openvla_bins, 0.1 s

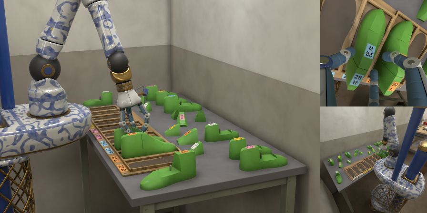R -86 82 1638, 25 95 19, 26 12 -96, 53, tips 0 -48 147, 23 14 147, -24 15 147. Base. Camera 1456, -2 -96 -27

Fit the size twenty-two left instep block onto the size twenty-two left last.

128 122 126 128 128 128 96 128 128 128 128 128 128 128 128 128 128 128 128
